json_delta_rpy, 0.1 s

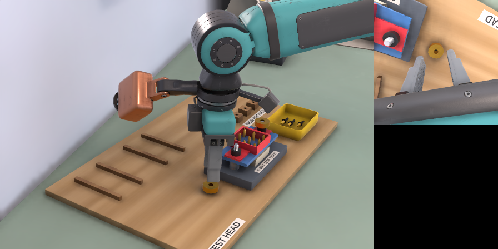R 589 437 60, 0 0 -100, -60 80 0, 36. Camera 200 1178 575, 46 -76 -46, -84 -53 5

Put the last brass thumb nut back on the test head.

{}
